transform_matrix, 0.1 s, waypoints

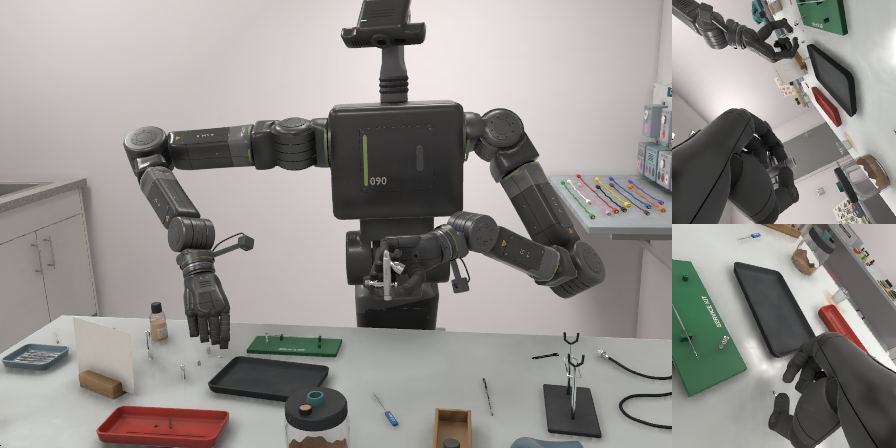R 349 -346 19, 5 2 -100, 91 42 5, 5, tips 17 33 106, 18 61 108, 6 44 74, -10 40 66, -22 39 59. L 445 -45 152, 91 -33 -24, 34 94 0, 0, tips 18 -35 106, 19 -54 108, 7 -45 63, -10 -43 56, -22 -42 51. Base. Camera 1378 -68 502, -97 -5 -24, -4 100 -4
right matrix: -0.416 0.908 0.046 0.349 0.909 0.415 0.024 -0.346 0.003 0.051 -0.999 0.019; gripper: 0.005; thumb: 0.017 0.033 0.106; index: 0.018 0.061 0.108; middle: 0.006 0.044 0.074; ring: -0.010 0.040 0.066; little: -0.022 0.039 0.059
left matrix: -0.229 0.344 0.911 0.445 0.083 0.939 -0.334 -0.045 -0.970 -0.001 -0.243 0.152; gripper: 0.000; thumb: 0.018 -0.035 0.106; index: 0.019 -0.054 0.108; middle: 0.007 -0.045 0.063; ring: -0.010 -0.043 0.056; little: -0.022 -0.042 0.051
base: 0.000 0.000 0.000

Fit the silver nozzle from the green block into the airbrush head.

right matrix: 0.042 0.998 0.054 0.350 0.999 -0.042 -0.008 -0.348 -0.006 0.054 -0.999 0.016; gripper: 0.004; thumb: 0.017 0.032 0.106; index: 0.018 0.060 0.108; little: -0.021 0.039 0.059
left matrix: -0.230 0.344 0.910 0.446 0.082 0.939 -0.334 -0.046 -0.970 -0.002 -0.244 0.152; thumb: 0.021 -0.055 0.095; index: 0.024 -0.034 0.090; middle: 0.007 -0.044 0.063; ring: -0.010 -0.042 0.057
